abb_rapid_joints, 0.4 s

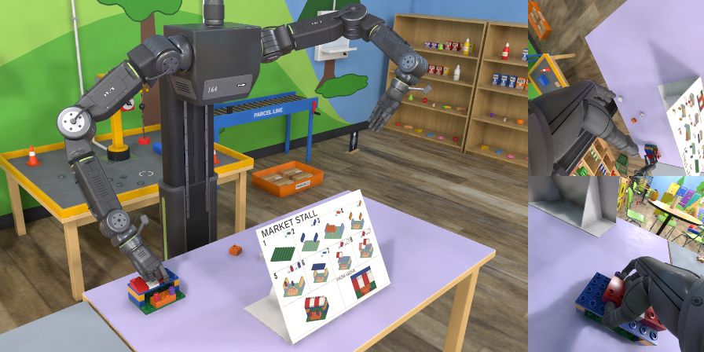R joints -23 57 -29 80 151 -12 -76, 283 -374 56, -3 38 -92, 100 1 -3, 28, tips 13 13 91, 13 68 91, 5 38 53, -8 34 48, -17 31 48. L joints 122 50 -145 79 141 -81 120, 496 309 442, 2 -80 -60, 53 -50 69, 81, tips 13 10 103, 18 -89 104, 3 -90 105, -11 -90 102, -24 -88 86. Torso joints 914. Base. Camera 1355 -1003 865, -67 64 -37, 68 73 3
T_ROB_R: MoveAbsJ [-22.9,56.7,-28.7,79.7,150.6,-11.7,-76.2], vmax, fine, tool0;
T_ROB_R: g_MoveTo 27.5;
T_ROB_R: Set_thumb [12.9,13.1,91.1];
T_ROB_R: Set_index [13.2,68.3,91.1];
T_ROB_R: Set_middle [4.9,38.2,52.7];
T_ROB_R: Set_ring [-7.9,34.5,48.3];
T_ROB_R: Set_little [-16.5,31.1,48.0];
T_ROB_L: MoveAbsJ [121.9,50.3,-145.5,79.4,141.0,-80.7,120.3], vmax, fine, tool0;
T_ROB_L: g_MoveTo 80.6;
T_ROB_L: Set_thumb [12.6,10.3,103.3];
T_ROB_L: Set_index [17.7,-89.0,104.3];
T_ROB_L: Set_middle [3.4,-89.5,105.2];
T_ROB_L: Set_ring [-10.5,-90.1,102.1];
T_ROB_L: Set_little [-23.6,-87.9,85.7];
Set_torso [914.4];
Set_base [0.0,0.0,0.0];

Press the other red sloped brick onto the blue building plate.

T_ROB_R: MoveAbsJ [-21.8,56.6,-29.5,79.2,144.6,-11.5,-70.4], vmax, fine, tool0;
T_ROB_R: g_MoveTo 12.5;
T_ROB_R: Set_thumb [12.9,21.8,89.3];
T_ROB_R: Set_index [14.1,61.2,90.3];
T_ROB_R: Set_middle [4.9,38.2,53.5];
T_ROB_R: Set_ring [-8.0,34.0,48.2];
T_ROB_R: Set_little [-16.0,31.1,48.2];
T_ROB_L: MoveAbsJ [121.8,50.3,-145.5,79.3,141.0,-80.7,120.2], vmax, fine, tool0;
T_ROB_L: Set_index [17.8,-89.0,104.3];
T_ROB_L: Set_middle [3.4,-89.5,105.3];
